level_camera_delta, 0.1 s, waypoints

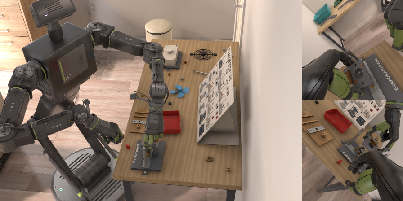R -256 1242 1177, 0 100 0, 99 0 10, 24, tips 15 27 125, 24 66 125, 7 66 125, -10 41 66, -22 39 59. L -86 1226 1155, -7 100 2, 15 -1 99, 64, tips 15 -5 124, 24 -84 125, 7 -84 125, -10 -43 56, -22 -42 51. Base. Camera 2193, -4 65 76, 100 7 0

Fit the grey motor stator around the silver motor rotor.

R500500500500500500499t500500500i500500500m500499499r500500499l500500500 L500502500500500500485t503463494i499519498m499518496r500500500l500500500 B501500500
